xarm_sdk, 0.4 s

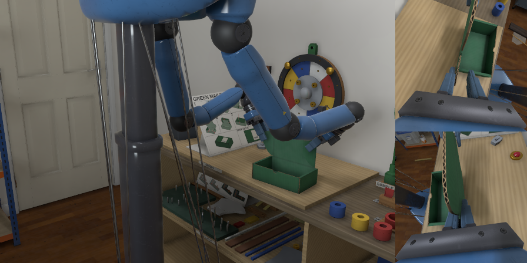R 564 -74 165, -21 64 -74, 95 31 0, 8. L 500 122 165, 17 -53 -83, -95 -31 0, 30. Base. Camera -583 -1170 685, 48 83 -29, 86 -50 0
right.set_servo_cartesian([563.8, -74.2, 165.0, -180.0, -42.3, 108.2])
right.set_gripper_position(77)
left.set_servo_cartesian([500.2, 121.7, 165.1, 179.9, -33.8, -71.9])
left.set_gripper_position(268)
base.move(0.0, 0.0, 0.0)

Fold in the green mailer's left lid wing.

right.set_servo_cartesian([563.7, -74.2, 164.6, -180.0, -42.3, 108.2])
right.set_gripper_position(0)
left.set_servo_cartesian([461.4, 119.5, 165.2, 180.0, -34.2, -71.8])
base.move(-0.1, 0.1, 0.0)
